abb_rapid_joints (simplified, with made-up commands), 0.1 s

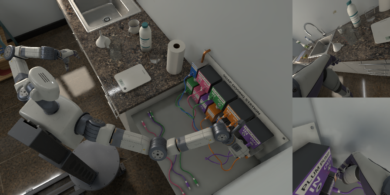R joints 38 71 16 46 10 -71 83, 374 -948 225, 49 -32 -81, -55 -84 0, 0, tips 15 35 125, 16 54 126, 6 43 74, -10 40 66, -21 39 60. L joints 93 60 -60 140 79 -103 75, 402 199 272, 0 0 -100, -100 0 0, 96, tips 15 12 123, 21 -106 124, 4 -106 125, -13 -107 122, -28 -104 102. Torso joints 632. Base. Camera -152 -688 1375, 42 26 -87, 47 -88 -4
T_ROB_R: MoveAbsJ [38.0,70.9,16.2,46.2,9.6,-71.1,82.8], v10, fine, tool0;
T_ROB_R: g_MoveTo 0.0;
T_ROB_R: Set_thumb [15.1,35.0,125.1];
T_ROB_R: Set_index [16.2,53.9,126.2];
T_ROB_R: Set_middle [6.4,43.4,74.2];
T_ROB_R: Set_ring [-9.6,40.3,66.1];
T_ROB_R: Set_little [-20.9,38.9,59.5];
T_ROB_L: MoveAbsJ [93.1,59.8,-59.7,139.9,79.5,-102.5,74.6], v10, fine, tool0;
T_ROB_L: g_MoveTo 96.0;
T_ROB_L: Set_thumb [15.1,12.0,123.1];
T_ROB_L: Set_index [21.1,-105.7,124.2];
T_ROB_L: Set_middle [4.0,-106.2,125.3];
T_ROB_L: Set_ring [-12.5,-106.9,121.5];
T_ROB_L: Set_little [-28.1,-104.4,102.2];
Set_torso [632.2];
Set_base [0.0,0.0,0.0];

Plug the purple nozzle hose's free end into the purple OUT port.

T_ROB_R: MoveAbsJ [41.4,70.6,13.5,44.4,8.8,-70.3,82.7], v150, fine, tool0;
T_ROB_R: g_MoveTo 0.5;
T_ROB_R: Set_thumb [17.1,54.9,118.2];
T_ROB_R: Set_index [20.3,33.0,117.8];
T_ROB_R: Set_middle [6.4,43.4,71.3];
T_ROB_R: Set_ring [-9.6,40.3,63.2];
T_ROB_R: Set_little [-20.9,38.9,57.0];
T_ROB_L: MoveAbsJ [93.0,59.7,-59.8,139.8,79.4,-102.5,74.5], v10, fine, tool0;
Set_base [0.1,-0.1,0.0];
